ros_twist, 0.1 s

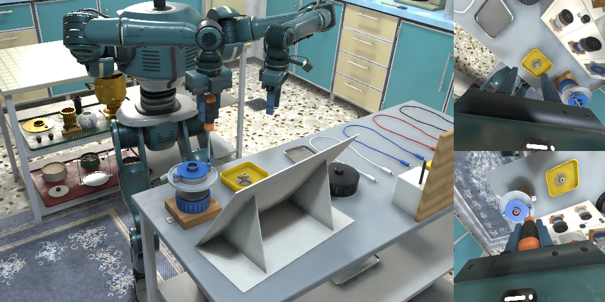R 454 -4 295, 0 -1 -100, -12 99 -1, 29. L 390 224 252, 0 -1 -100, 70 -72 1, 47. Base. Camera 1437 -393 822, -78 35 -51, 40 92 2

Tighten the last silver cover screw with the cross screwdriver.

right_twist: {linear: {x: 0.000, y: 0.007, z: 0.010}, angular: {x: 0.00, y: -0.01, z: -2.17}}
right_gripper: {position: 0.000}
left_twist: {linear: {x: 0.000, y: 0.000, z: 0.000}, angular: {x: 0.00, y: 0.00, z: 0.00}}
left_gripper: {position: 0.047}
cmd_vel: {linear: {x: 0.000, y: 0.000}, angular: {z: 0.00}}
